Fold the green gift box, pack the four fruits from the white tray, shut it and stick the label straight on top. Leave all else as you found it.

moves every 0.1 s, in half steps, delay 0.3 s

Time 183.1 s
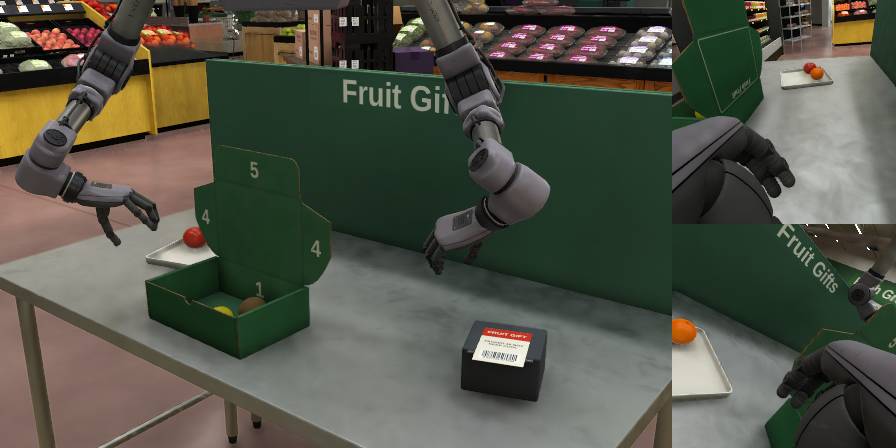C518 R393620627535593508589464527069t515505624i524589625m505589625r485589622l463589609e373541678 L554623582506588547598504480035t515478624i523427626m505428625r487428622l466427609e567551625

R578520600501480502500
R580518601501478502500
R580518601499478503500
R580518601499478503500
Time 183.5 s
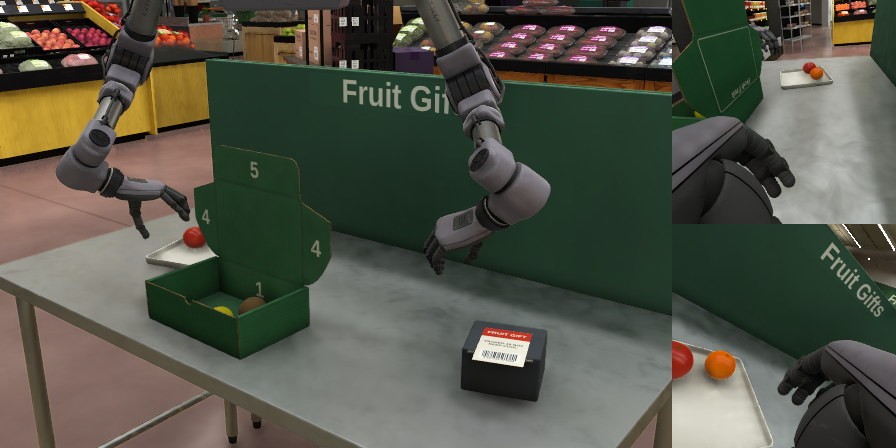C518 R407625651531594514584466542076t515501624i525592625m505593625r485593622l463592608e387540693 L554623582506588548598504480035t515478624i523427625m505428625r487428622l466427609e567551625

R578518600502480504500
R571516588502482504500
R558514571501484502500
R532508541
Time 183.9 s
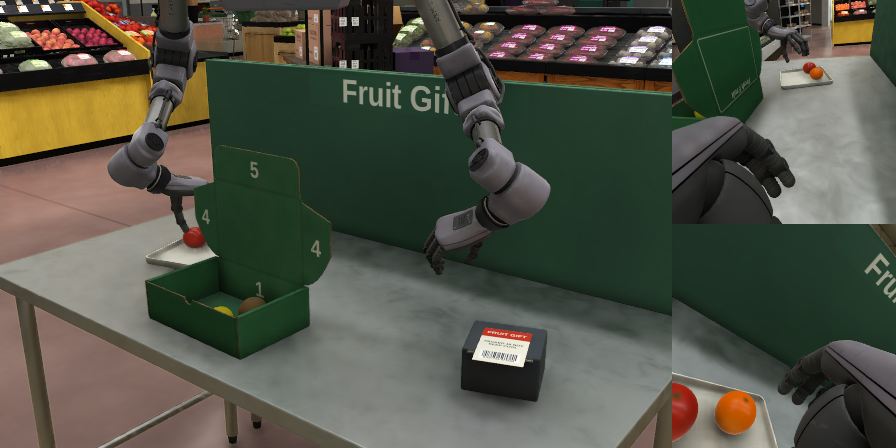C518 R424629673526595518577468555076t515501624i525592625m505593625r485593622l463592608e412539705 L554623583506588548598503480035t515478624i523427626m505428625r487428622l466427609e567551625

hold
hold
R499500498500500500500
R500506500t500501500i500499500m500499500r500499500l500499500
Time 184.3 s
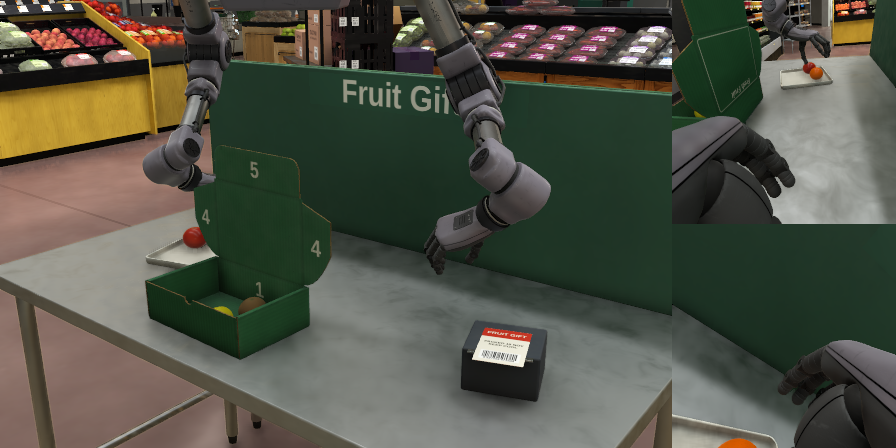C518 R432630683524595520573469560076t515501624i525592625m505593625r485593622l462592608e424536707 L554623583506588547598503480035t515478624i523427626m505428625r487428622l466427609e567551625

R494534500
R488564503t500502500i500497500r500498500
R490570502t500505500i500495500m500496500r500495500l501497501
R494560502m500495500
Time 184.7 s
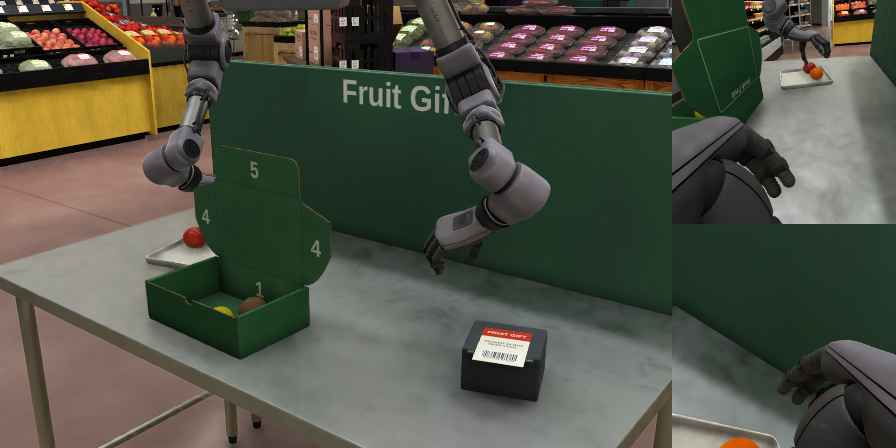C518 R432634683524595520573469560075t515502624i525592625m505592625r485592622l463591608e424538706 L554623583506588548598503480035t515478624i523427625m505428625r487428622l466427609e567551625

R498536501t500503500m500499500
Rt500507500i500496500m500498500
Rt500501500i500500501
Ri500498500r500498500l501498500
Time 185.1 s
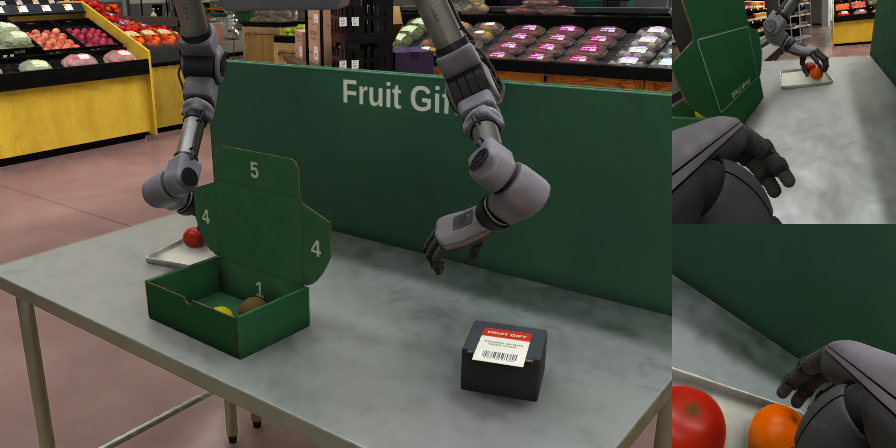C518 R430646683524595520573468560067t515506624i524587625m505588625r486587622l463588609e422544698 L554622582506588547598503480035t515478624i523427626m505428625r487428622l466427609e567551625

Rt500502500i500495500m500496500r500495500l501495500
Rt500505500i500496500m500495500r500495500l501495500
Ri500495500m500495500r500495500l501495500
Rt500504500i500495500m500495500r500495500l501495500
Rt500504500i500495500m500495500r500495500l501495500
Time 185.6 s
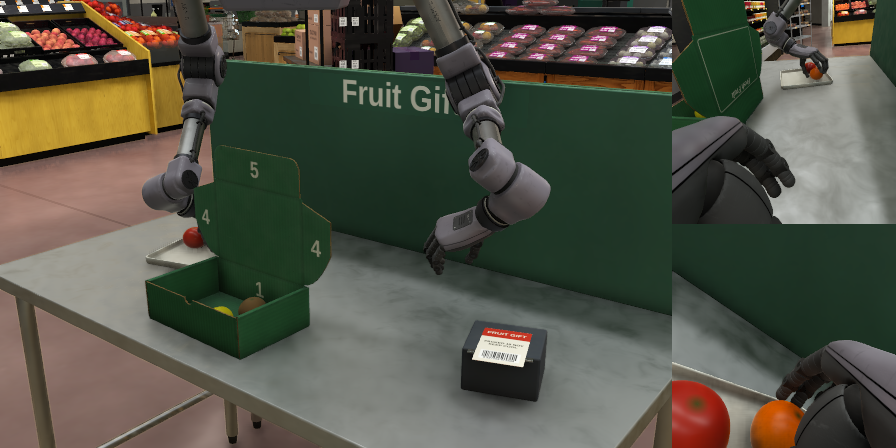C518 R430646683524595520573469560059t515509624i524583625m505585626r486584622l464584609e422544698 L554623582506588547598503480035t515478624i523427625m505428625r487428622l466427609e567551625

Rt500504500i500495500m500495500r500495500l501495500
Rt500501500i500499500m500499500r500495500l501496500
Rt500505499i500498499m500499499
Rt501510499i500496499m500498499
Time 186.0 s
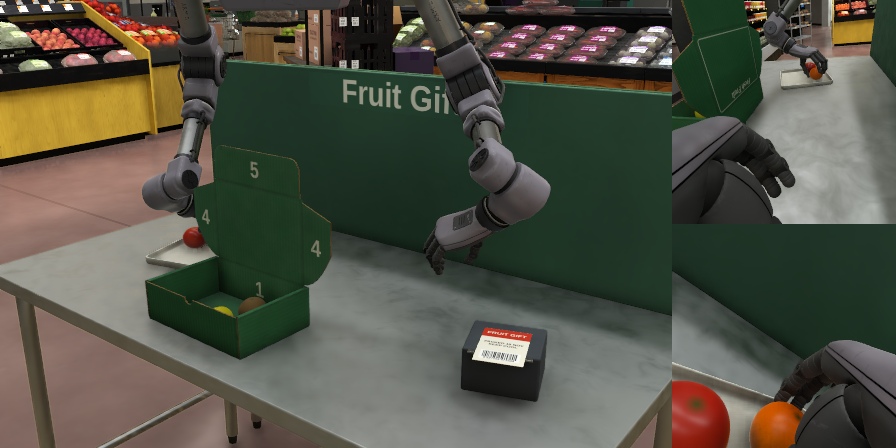C518 R430646683524595520573469560050t515513624i523578626m505580626r486578622l466577609e422544698 L554623582506588547598503480035t515478624i523427626m505428625r487428622l466427609e567551625

Rt501512499i500495499m500497499r500499500
Rt501510499i500495500
Rt500511499i499493500m500495500r500498500l500498500
Ri499492499m500494499r500498500
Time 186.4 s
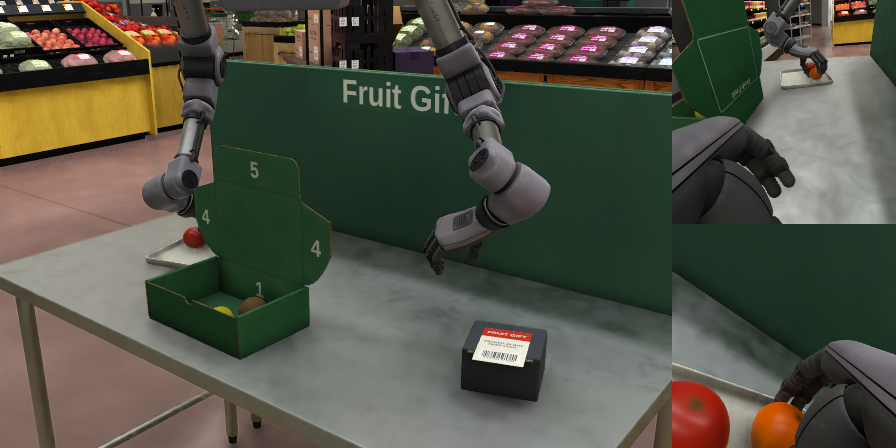C518 R430646683524595520573469560048t515515624i523577625m505580625r487574622l466574609e422544698 L554623582506588547598503480035t515478624i523427625m505428625r487428622l466427609e567551625

Rr500497500l501497500
R500494500
R500462500t502512498r500499500l500499500
R497426499
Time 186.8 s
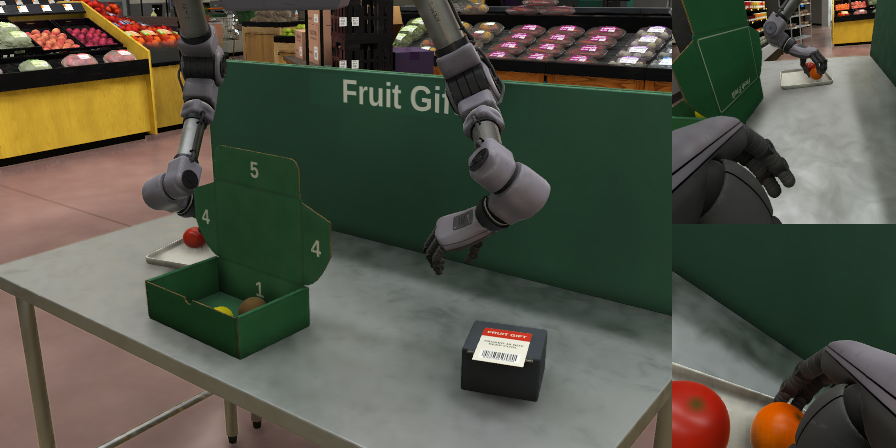C518 R430646683524595520573469560046t514516624i523576625m505578625r487572622l467572609e422544698 L554623582506588547598503480035t515478624i523427626m505428625r487428622l466427609e567551625

R491406489500502500500
R479408470500506500500
R454434437501512497500
R433462406500518496500
